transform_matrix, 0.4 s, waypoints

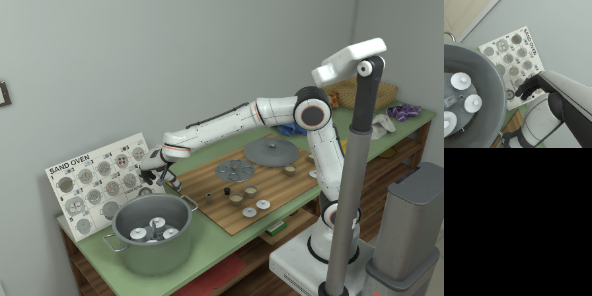R 583 325 235, 16 -36 -92, 93 36 2, 97, tips 21 9 177, 33 126 178, 9 128 178, -14 57 93, -30 55 84. Base. Camera -505 925 1110, 67 -54 -51, -64 -77 -2
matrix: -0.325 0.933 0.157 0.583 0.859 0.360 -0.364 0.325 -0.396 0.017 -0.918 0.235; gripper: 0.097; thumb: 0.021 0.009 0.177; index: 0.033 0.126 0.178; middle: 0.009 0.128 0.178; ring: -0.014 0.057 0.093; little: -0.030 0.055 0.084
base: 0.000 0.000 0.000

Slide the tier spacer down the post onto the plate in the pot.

matrix: -0.140 0.989 0.048 0.594 0.953 0.148 -0.265 0.235 -0.269 0.009 -0.963 0.215; gripper: 0.062; thumb: 0.021 0.026 0.177; index: 0.033 0.106 0.178; middle: 0.009 0.109 0.178; little: -0.029 0.055 0.084
